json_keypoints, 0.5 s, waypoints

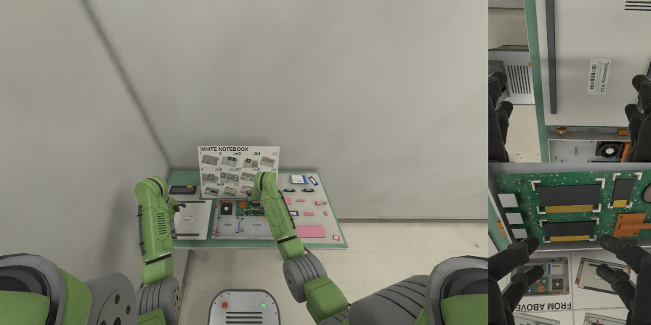R 548 -72 71, 28 3 -96, 0 100 3, 62, tips 19 -39 147, 18 39 147, -18 38 146, -18 -38 146. L 407 305 117, 0 0 -100, 100 0 0, 126, tips 18 74 147, 18 -74 147, -18 -74 147, -18 74 147. Base. Camera 112 1 822, 68 0 -74, 0 -100 0
{"right": {"points": [514.7, -75.0, 186.2, 547.8, -112.8, 69.7, 547.6, -30.5, 72.0], "thumb": [18.8, -39.1, 146.6], "index": [18.4, 39.3, 146.5], "middle": [-18.4, 38.5, 146.2], "ring": [-18.4, -38.4, 146.2]}, "left": {"points": [406.4, 305.0, 237.3, 479.9, 304.7, 117.6, 333.8, 304.3, 117.0], "thumb": [18.4, 74.0, 146.6], "index": [18.4, -74.1, 146.5], "middle": [-18.4, -74.1, 146.5], "ring": [-18.4, 74.1, 146.5]}, "base": [0.0, 0.0, 0.000]}

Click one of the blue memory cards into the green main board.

{"right": {"points": [479.8, -238.2, 180.2, 511.5, -278.7, 64.2, 511.9, -196.4, 64.8], "thumb": [18.8, -39.0, 146.7], "index": [18.4, 39.1, 146.6], "middle": [-18.4, 39.2, 146.0], "ring": [-18.4, -38.7, 146.1]}, "left": {"points": [406.4, 304.1, 237.5, 479.8, 304.0, 117.7, 333.7, 303.7, 117.3]}, "base": [-0.2, 0.0, 0.000]}
